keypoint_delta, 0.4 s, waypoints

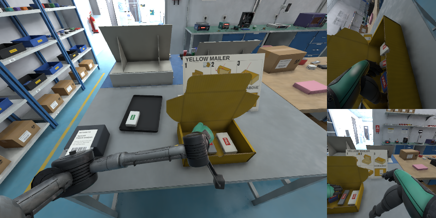R 444 213 171, -53 79 31, 30 -16 94, 96, tips 15 -12 123, 21 106 124, 4 106 125, -13 107 122, -28 104 102. L 125 438 280, -22 87 44, -84 6 -55, 63, tips 15 -8 124, 21 -86 125, 4 -86 125, -12 -86 122, -28 -89 109. Base. Head 6 35. Camera 474, -1 67 74, 100 1 0

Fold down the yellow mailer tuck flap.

R500500500t500500500i500500500m500500500r500500500 L512420499496501498504501503t500500500i500500500m500499500r500500500l500500500 B500500500 E501500
